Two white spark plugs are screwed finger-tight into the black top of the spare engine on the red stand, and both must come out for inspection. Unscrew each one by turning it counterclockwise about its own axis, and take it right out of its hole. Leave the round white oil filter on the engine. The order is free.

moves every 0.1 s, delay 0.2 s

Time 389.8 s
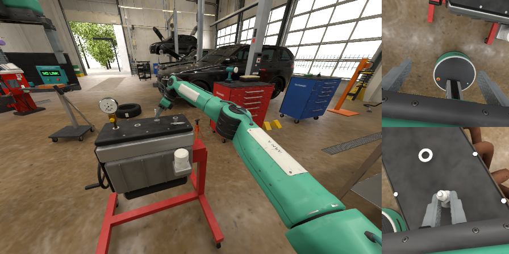C529 R450574418443582498496500600016e535548345 L400504338500600500594501533110e400485252

hold
R504499500500502500521 L502499499
R504499500500506500500
R504497499500516500500
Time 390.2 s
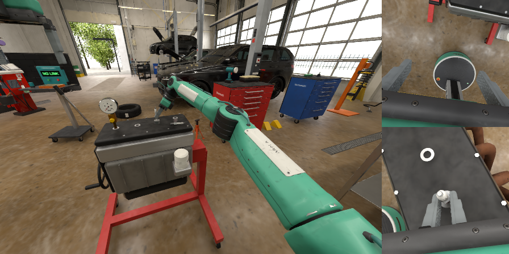C529 R449574418443582496494500600016e533548345 L400504338500600500594501533110e400485252

R504495497501526500500e540491506
R504494496501536500500e538481502
R503496495500543500500
R500498496499547500500
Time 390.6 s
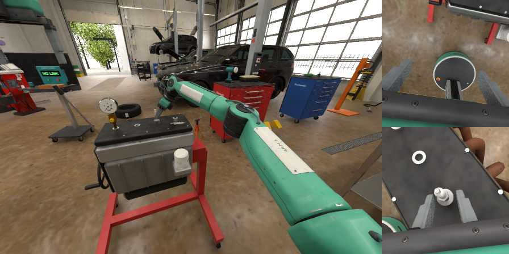C529 R450573418444582509516500599037e545546347 L400504338499600500594501533110e400485252

R499499497499548500500
R498500497500549500500e471471487
R498499498500552500500
R499499499500554500500 L500499499
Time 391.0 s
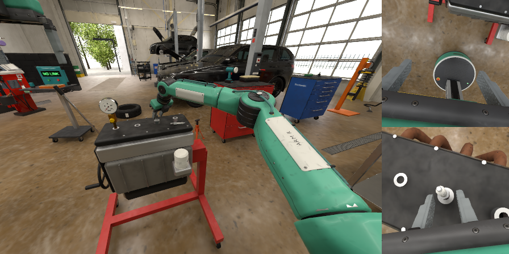C529 R451573418462582542573500568037e550534345 L400504338499600500594501533110e400485252

R499501500500553500500e430501482
R499503501500548500500
R500503502500540500500
R502503501500528500463
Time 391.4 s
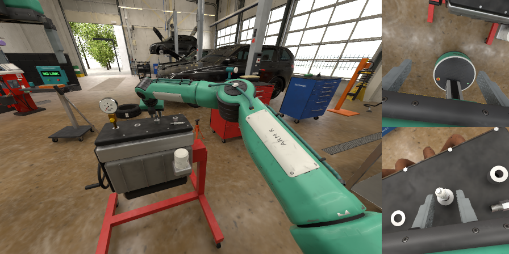C529 R450573418501582557600500498037e529527337 L400503339499600500594501533110e400486252

R502502499500515500500
R503500498500506500500
R502500498500500500500
R501499498500494500500
